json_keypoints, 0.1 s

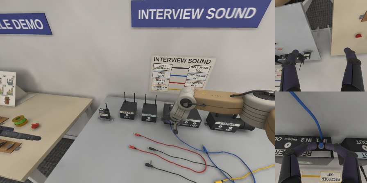R 552 -253 41, 47 -13 -87, 25 97 0, 19, tips 0 -18 129, 0 17 130. L 410 422 198, 47 -17 -87, 35 94 0, 126, tips 0 75 146, 0 -74 147. Base. Head -5 32. Camera 110 -6 560, 84 -7 -53, -9 -100 0
{"right": {"points": [494.8, -237.8, 145.1, 546.8, -271.7, 40.6, 556.5, -234.3, 40.5], "thumb": [0.0, -18.2, 129.5], "index": [0.0, 17.1, 130.4]}, "left": {"points": [354.1, 442.5, 302.4, 435.4, 490.2, 198.2, 384.7, 353.1, 198.5], "thumb": [0.0, 74.6, 146.0], "index": [0.0, -74.1, 146.5]}, "base": [0.0, 0.0, 0.000], "head": [-0.087, 0.558]}

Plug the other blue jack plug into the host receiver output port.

{"right": {"points": [483.9, -236.1, 160.8, 535.9, -269.9, 56.3, 545.6, -232.8, 56.1], "thumb": [0.0, -18.1, 129.5], "index": [0.0, 16.8, 130.3]}, "left": {"points": [353.9, 442.7, 302.5, 435.2, 490.3, 198.3, 384.5, 353.2, 198.6]}, "base": [0.3, -0.1, 0.000]}
